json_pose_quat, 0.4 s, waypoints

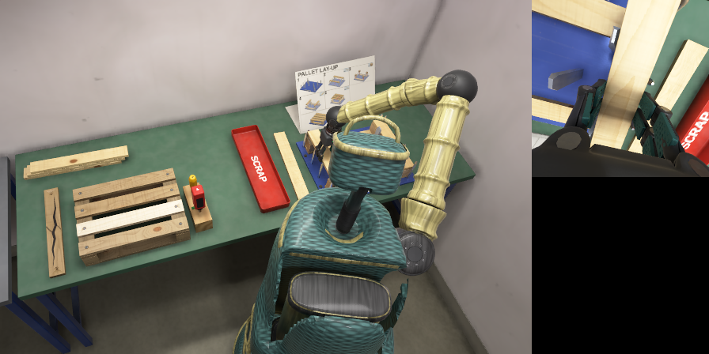R 660 -24 119, -1 0 -100, -42 91 0, 54. Base. Camera -556 226 1568, 59 0 -81, 10 -99 7
{"arm": {"position": [0.660, -0.024, 0.119], "rotation": [0.003, 0.214, -0.977, 0.001], "gripper": 0.054}, "base": [0.000, 0.000, 0.000]}

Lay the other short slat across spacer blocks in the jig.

{"arm": {"position": [0.660, -0.024, 0.099], "rotation": [0.004, 0.220, -0.976, 0.001], "gripper": 0.042}, "base": [0.000, 0.000, -0.001]}
